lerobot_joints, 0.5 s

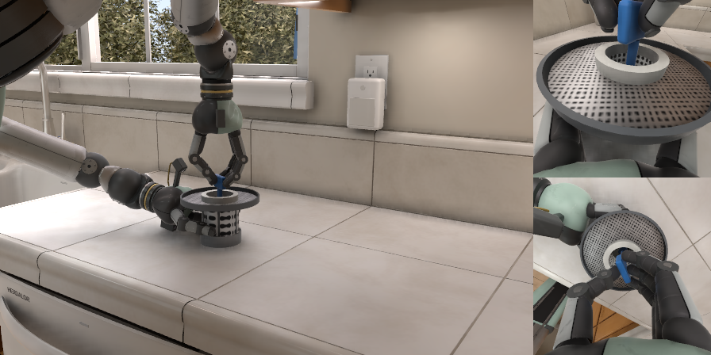R joints 122 -7 -135 79 -46 40 -145, 577 27 127, -1 0 -100, 81 -58 0, 7, tips 0 -10 143, 23 9 144, 0 14 146, -23 13 146. L joints 53 47 -85 91 -5 26 145, 583 29 34, 27 -94 -21, -96 -28 1, 65, tips 0 47 145, 23 -35 147, 0 -36 147, -23 -40 147. Torso joints 823. Base. Camera -108 -718 357, 72 65 -22, 67 -74 0
{"right_j1.pos": 122.3, "right_j2.pos": -6.8, "right_j3.pos": -135.1, "right_j4.pos": 79.4, "right_j5.pos": -46.0, "right_j6.pos": 39.9, "right_j7.pos": -145.3, "right_grip.pos": 5, "right_thumb_x.pos": 0.0, "right_thumb_y.pos": -10.3, "right_thumb_z.pos": 142.6, "right_index_x.pos": 23.0, "right_index_y.pos": 8.5, "right_index_z.pos": 144.1, "right_middle_x.pos": 0.0, "right_middle_y.pos": 14.0, "right_middle_z.pos": 146.0, "right_ring_x.pos": -23.0, "right_ring_y.pos": 12.8, "right_ring_z.pos": 145.8, "left_j1.pos": 52.9, "left_j2.pos": 47.4, "left_j3.pos": -85.0, "left_j4.pos": 90.9, "left_j5.pos": -5.2, "left_j6.pos": 26.4, "left_j7.pos": 144.7, "left_grip.pos": 52, "left_thumb_x.pos": 0.0, "left_thumb_y.pos": 46.6, "left_thumb_z.pos": 144.8, "left_index_x.pos": 23.0, "left_index_y.pos": -35.3, "left_index_z.pos": 146.8, "left_middle_x.pos": 0.0, "left_middle_y.pos": -36.2, "left_middle_z.pos": 146.5, "left_ring_x.pos": -23.0, "left_ring_y.pos": -39.8, "left_ring_z.pos": 146.6, "t1.pos": 823.1, "forward.pos": 0.0, "left.pos": 0.0, "turn_left.pos": 0.0}

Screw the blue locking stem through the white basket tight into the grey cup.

{"right_j1.pos": 115.0, "right_j2.pos": -3.3, "right_j3.pos": -123.6, "right_j4.pos": 74.2, "right_j5.pos": -62.5, "right_j6.pos": 33.6, "right_j7.pos": -94.3, "right_grip.pos": 0, "right_thumb_x.pos": 0.0, "right_thumb_y.pos": 4.1, "right_thumb_z.pos": 135.8, "right_index_x.pos": 23.0, "right_index_y.pos": 4.8, "right_index_z.pos": 143.2, "right_middle_x.pos": 0.0, "right_middle_y.pos": 3.3, "right_middle_z.pos": 142.1, "right_ring_x.pos": -23.0, "right_ring_y.pos": 4.2, "right_ring_z.pos": 142.8, "left_j1.pos": 52.8, "left_j2.pos": 47.4, "left_j3.pos": -85.0, "left_j4.pos": 91.0, "left_j5.pos": -5.1, "left_j6.pos": 26.4, "left_j7.pos": 144.5, "left_grip.pos": 40, "left_thumb_x.pos": 0.0, "left_thumb_y.pos": 23.0, "left_thumb_z.pos": 141.8, "left_index_x.pos": 23.0, "left_index_y.pos": -21.6, "left_index_z.pos": 144.5, "left_middle_x.pos": 0.0, "left_middle_y.pos": -22.6, "left_middle_z.pos": 144.4, "left_ring_x.pos": -23.0, "left_ring_y.pos": -26.2, "left_ring_z.pos": 145.2, "t1.pos": 823.1, "forward.pos": 0.1, "left.pos": 0.0, "turn_left.pos": 0.0}
